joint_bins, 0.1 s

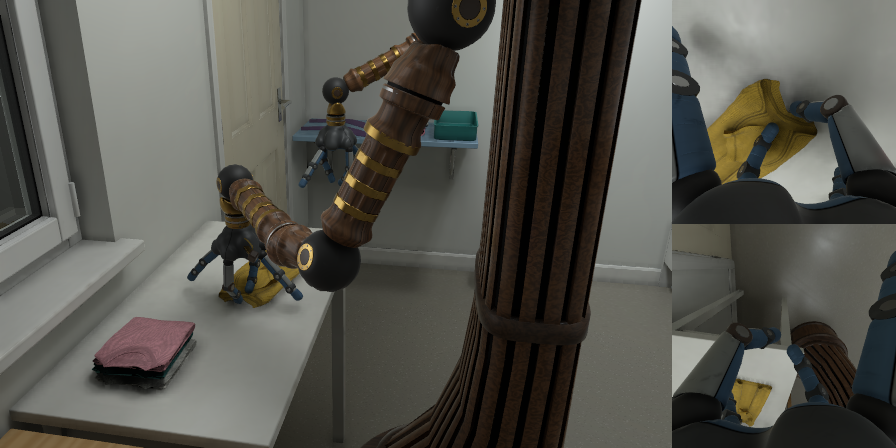R joints 98 83 -121 110 71 -64 -126, 412 -610 930, -1 0 -100, -81 58 1, 20, tips 0 -20 179, 146 0 158, 0 20 179, -146 0 158. L joints 26 22 -74 93 22 -99 -50, 539 -28 820, 0 0 -100, 17 98 0, 31, tips 0 25 179, 146 0 158, 0 -25 178, -145 0 158. Torso joints 509. Base. Camera 85 1178 1521, 17 -91 -38, -98 -18 -1

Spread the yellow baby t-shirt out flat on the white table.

128 128 128 128 128 128 128 26 128 128 128 128 128 128 128 128 128 128 128 128 127 128 128 128 128 128 128 32 128 127 127 128 128 128 128 130 127 128 128 128 128 128 128 128
